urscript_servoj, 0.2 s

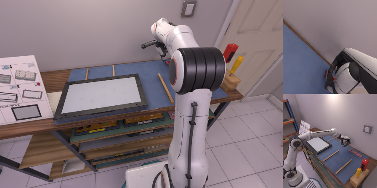R joints 8 22 80 -37 46 -4, 766 -171 77, -1 -34 -94, 99 -14 4, 0, tips 24 55 154, 26 76 156, 9 62 99, -14 58 88, -30 56 80. Torso joints 320. Base. Head -11 46. Camera 21 140 538, 68 -14 -72, -20 -98 0
servoj([0.1463, 0.3843, 1.4022, -0.6468, 0.7954, -0.0782])
rq_move(255)
set_thumb([0.024, 0.055, 0.154])
set_index([0.026, 0.076, 0.156])
set_middle([0.009, 0.062, 0.099])
set_ring([-0.014, 0.058, 0.088])
set_little([-0.030, 0.056, 0.080])
set_torso([0.320])
set_base([0.000, 0.000, 0.0000])
set_head([-0.1999, 0.8007])

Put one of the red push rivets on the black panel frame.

servoj([0.2246, 0.4517, 1.3079, -0.5584, 0.7873, -0.2044])
rq_move(243)
set_thumb([0.024, 0.046, 0.155])
set_index([0.025, 0.087, 0.157])
set_middle([0.009, 0.062, 0.102])
set_ring([-0.014, 0.058, 0.092])
set_little([-0.030, 0.055, 0.084])
set_base([0.000, 0.000, 0.0001])
